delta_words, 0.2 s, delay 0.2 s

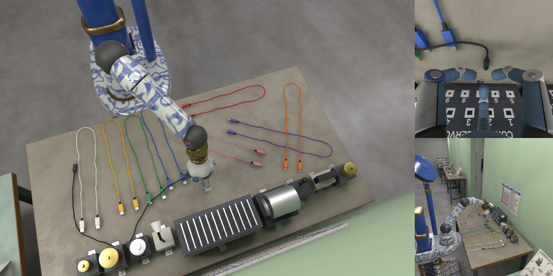R 9 1029 275, 11 96 -27, 98 -15 -13, 27, tips 0 -23 132, 20 12 133, -16 9 131. Base. Camera 1086, 2 92 40, 100 -2 0

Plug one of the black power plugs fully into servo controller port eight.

R right 6 down 12 near 1 tipnear 14 tipright 5 open 3i500500500m496502502 B500500500
